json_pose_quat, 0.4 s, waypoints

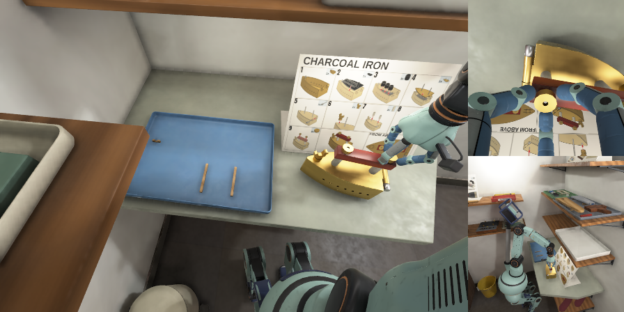R 263 -221 161, 0 0 -100, 66 76 0, 30, tips 0 -23 146, 20 11 146, -20 11 146. Base. Head -7 59. Camera 48 202 597, 51 -6 -86, -11 -99 0
{"arm": {"position": [0.263, -0.221, 0.161], "rotation": [0.002, -0.350, -0.937, 0.000], "gripper": 0.030, "thumb": [0.000, -0.023, 0.146], "index": [0.020, 0.011, 0.146], "middle": [-0.020, 0.011, 0.146]}, "base": [0.000, 0.000, 0.000], "head": [-0.114, 1.029]}

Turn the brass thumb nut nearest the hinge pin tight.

{"arm": {"position": [0.264, -0.221, 0.161], "rotation": [0.002, 0.023, -1.000, 0.000], "gripper": 0.021, "thumb": [0.000, -0.020, 0.146], "index": [0.015, 0.009, 0.147], "middle": [-0.017, 0.010, 0.146]}, "base": [0.000, 0.000, 0.001]}
